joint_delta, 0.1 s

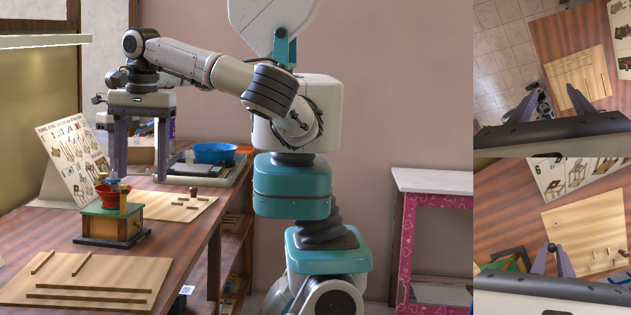R joints 103 42 -103 82 -80 87 -102, 535 -262 149, 0 0 -100, -63 -78 -1, 22. L joints 148 70 -126 110 -67 102 112, 370 370 274, 0 0 -100, 97 -24 0, 75. Torso joints 320. Base. Camera 170 1712 573, 1 -98 -19, -100 -1 3

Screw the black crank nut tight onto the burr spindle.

R518456506506521513454488 L500501500501499499501500 T501 B500500500
